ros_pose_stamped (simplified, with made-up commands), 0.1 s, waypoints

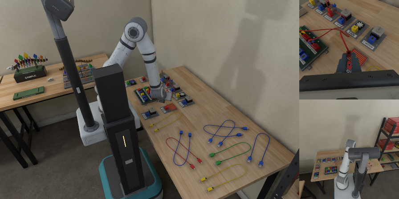R -1 -373 100, 50 -51 -70, -71 -71 0, 11. Base. Camera -989 101 910, 76 -27 -60, -38 -92 -7
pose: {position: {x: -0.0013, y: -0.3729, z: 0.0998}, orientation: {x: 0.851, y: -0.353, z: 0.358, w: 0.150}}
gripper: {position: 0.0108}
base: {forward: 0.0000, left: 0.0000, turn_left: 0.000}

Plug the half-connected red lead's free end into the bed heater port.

pose: {position: {x: -0.0094, y: -0.3599, z: 0.0846}, orientation: {x: 0.852, y: -0.353, z: 0.357, w: 0.150}}
gripper: {position: 0.0000}
base: {forward: 0.0005, left: 0.0000, turn_left: 0.000}
